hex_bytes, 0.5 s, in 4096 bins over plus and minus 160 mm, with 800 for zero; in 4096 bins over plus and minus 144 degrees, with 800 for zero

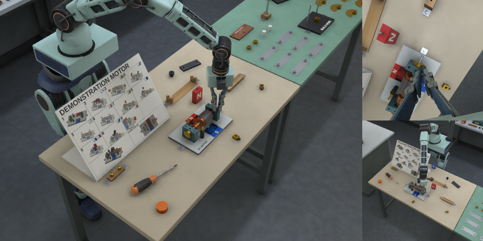R 146 1212 1300, 0 100 1, 100 0 6, 8. Base. Camera 1301, 0 71 71, 100 0 0

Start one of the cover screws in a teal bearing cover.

7FE7F68037FF7FCB7FFFA800800800
